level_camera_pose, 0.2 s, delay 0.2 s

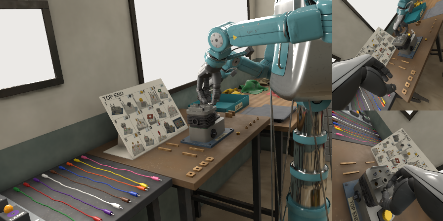R 162 333 1252, 0 100 0, -99 0 13, 4, tips 18 32 107, 19 59 108, 7 44 65. L 120 222 893, 0 100 0, 46 0 -89, 18, tips 15 -30 124, 21 -63 126, 4 -63 126. Base. Camera 498, -3 26 96, 99 10 0
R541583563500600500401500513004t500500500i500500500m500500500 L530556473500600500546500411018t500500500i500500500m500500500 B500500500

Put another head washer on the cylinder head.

R541584563501600499401501513000t500503498i501496498 L530556473500600500546500411019m500499500
